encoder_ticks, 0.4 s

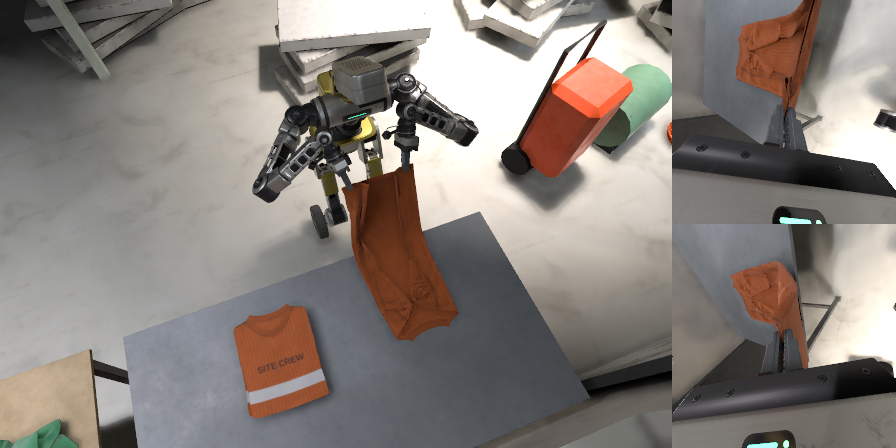R joints 76 43 -42 140 74 -109 -12, 374 -132 1085, 59 21 -78, -80 0 -60, 4. L joints 78 31 -46 138 68 -115 -6, 372 89 1084, 59 -20 -78, -80 -1 -60, 4. Torso joints 374. Base. Camera 1161 -416 2430, -44 12 -89, 34 94 -4
2911,2534,1574,3637,2893,808,1906,4,2930,2400,1524,3615,2827,741,1978,4,374,0,0,2048

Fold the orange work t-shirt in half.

2913,2533,1576,3639,2896,806,1908,0,2931,2398,1525,3617,2829,738,1981,0,374,-3,0,2048
